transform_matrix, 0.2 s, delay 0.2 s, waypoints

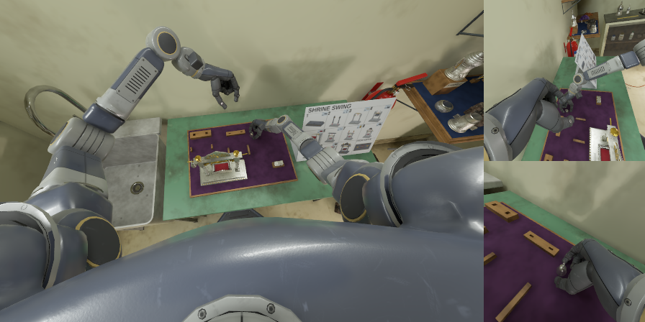R 572 -145 30, -11 41 -91, 97 26 0, 20, tips 15 22 124, 15 71 126, 6 43 75, -10 40 66, -21 39 59. L 498 -31 387, -37 -21 -91, -50 87 0, 20, tips 15 -23 125, 15 -71 125, 6 -43 74, -10 -40 66, -22 -39 59. Base. Head -9 67. Camera 92 -9 824, 38 -6 -92, -15 -99 0
right matrix: -0.237 0.965 -0.110 0.572 0.876 0.261 0.406 -0.145 0.421 0.000 -0.907 0.030; gripper: 0.020; thumb: 0.015 0.022 0.124; index: 0.015 0.071 0.126; middle: 0.006 0.043 0.075; ring: -0.010 0.040 0.066; little: -0.021 0.039 0.059
left matrix: -0.786 -0.497 -0.368 0.498 -0.451 0.868 -0.209 -0.031 0.423 0.002 -0.906 0.387; gripper: 0.020; thumb: 0.015 -0.023 0.125; index: 0.015 -0.071 0.125; middle: 0.006 -0.043 0.074; ring: -0.010 -0.040 0.066; little: -0.022 -0.039 0.059
base: 0.000 0.000 0.000
head: -0.154 1.174

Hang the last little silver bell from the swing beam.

right matrix: -0.237 0.965 -0.110 0.572 0.876 0.261 0.406 -0.145 0.421 0.000 -0.907 0.029; gripper: 0.016; thumb: 0.015 0.027 0.124; index: 0.015 0.066 0.126; middle: 0.006 0.043 0.074; ring: -0.010 0.041 0.066; little: -0.021 0.039 0.060
left matrix: -0.791 -0.492 -0.364 0.498 -0.448 0.871 -0.203 -0.031 0.417 0.003 -0.909 0.387; middle: 0.006 -0.044 0.074; little: -0.021 -0.039 0.060
base: 0.001 0.000 0.000
head: -0.151 1.160
